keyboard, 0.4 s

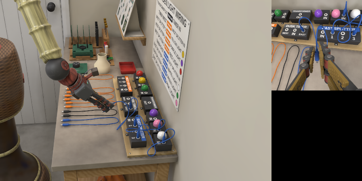R -87 696 1049, 59 73 33, 36 12 -93, 10. Base. Camera 831, 2 51 86, 100 -5 0

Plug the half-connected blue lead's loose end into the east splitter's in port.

> d74 f9 w22 e8 l19 x3
